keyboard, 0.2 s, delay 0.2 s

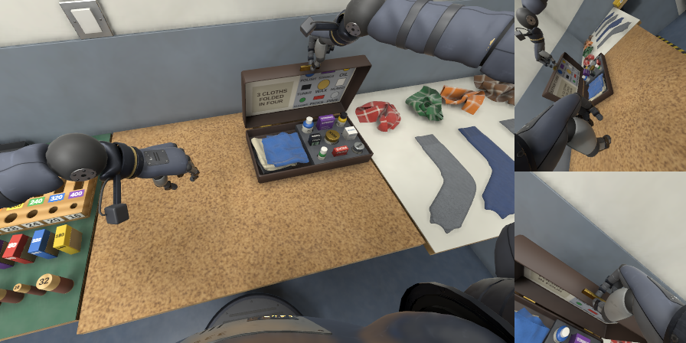R 158 353 621, -4 98 17, -21 -18 96, 0, tips 16 39 122, 16 55 124, 7 45 62, -10 42 56, -22 42 51. L -177 455 289, -3 98 20, -89 7 -45, 18, tips 15 -24 124, 15 -70 125, 6 -44 74, -10 -40 66, -22 -39 59. Base. Head -8 55. Camera 627, 0 82 57, 100 0 0

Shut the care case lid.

R> d3 f1 s8 i1
